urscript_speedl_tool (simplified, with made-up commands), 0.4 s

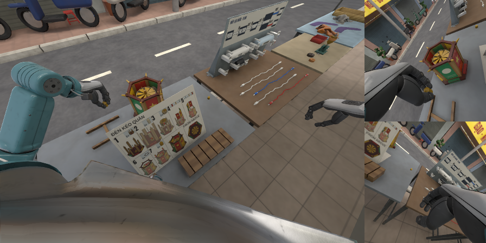R 540 410 282, 2 100 3, -36 -2 93, 21, tips 15 29 124, 24 65 125, 6 65 125. L -333 389 356, -1 100 -1, -5 -1 -100, 9, tips 15 -33 124, 24 -55 125, 6 -59 126. Base. Head 15 56. Camera 648, 0 83 56, 100 0 0

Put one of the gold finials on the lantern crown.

right: speedl(in_tool([0.000, 0.000, 0.000, 0.00, 0.00, 0.00]), a=5)
right: rq_move(196)
right: set_thumb([0.000, 0.000, 0.000])
right: set_index([0.000, 0.000, 0.000])
right: set_middle([0.000, 0.000, 0.000])
left: speedl(in_tool([0.065, -0.219, 0.051, 0.00, 0.00, -0.54]), a=5)
left: rq_move(255)
left: set_thumb([-0.003, 0.001, 0.000])
left: set_index([0.000, 0.000, 0.000])
left: set_middle([0.001, 0.003, -0.001])
set_base([0.000, 0.000, 0.000])
set_head([0.00, 0.00])
